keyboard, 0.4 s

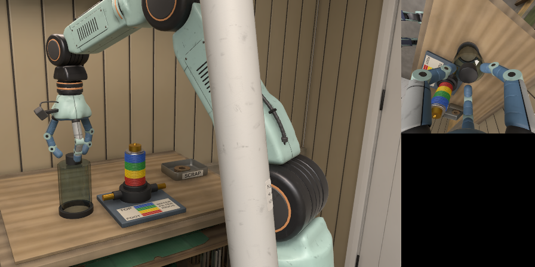R -308 285 894, 0 100 1, -54 0 84, 52, tips 0 -34 146, 30 17 146, -29 17 146. Base. Camera 1275, 1 24 97, 100 -4 0

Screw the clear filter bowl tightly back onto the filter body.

> f6
